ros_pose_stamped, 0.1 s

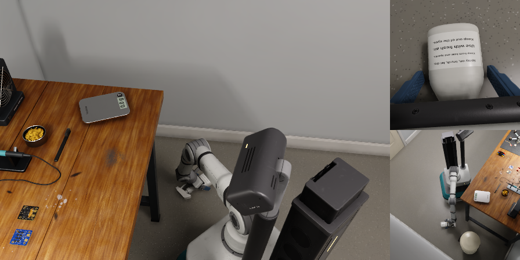R 573 -267 25, -5 -61 -79, -100 8 0, 103. Camera -297 587 1736, 51 -46 -73, -64 -77 3
pose: {position: {x: 0.5728, y: -0.2673, z: 0.0253}, orientation: {x: 0.642, y: -0.696, z: 0.219, w: 0.235}}
gripper: {position: 0.1030}

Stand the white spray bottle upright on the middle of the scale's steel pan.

pose: {position: {x: 0.5727, y: -0.2674, z: 0.0255}, orientation: {x: 0.642, y: -0.696, z: 0.218, w: 0.235}}
gripper: {position: 0.0725}
